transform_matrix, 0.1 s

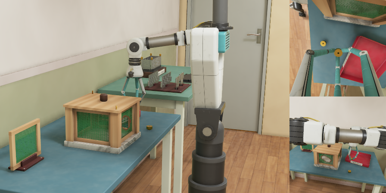R 438 -473 870, 0 0 -100, 90 -43 0, 22, tips 0 -16 198, 15 11 200, -15 8 199. Base. Camera -210 1549 1407, 28 -93 -22, -96 -29 2
matrix: 0.427 0.904 -0.005 0.438 0.904 -0.427 -0.001 -0.473 -0.003 -0.004 -1.000 0.870; gripper: 0.022; thumb: 0.000 -0.016 0.198; index: 0.015 0.011 0.200; middle: -0.015 0.008 0.199
base: 0.000 0.000 0.000

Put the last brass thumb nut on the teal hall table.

matrix: 0.559 0.829 -0.005 0.439 0.829 -0.559 -0.003 -0.480 -0.006 -0.003 -1.000 0.821; gripper: 0.021; thumb: 0.000 0.006 0.190; index: -0.023 -0.010 0.180; middle: 0.019 -0.005 0.184
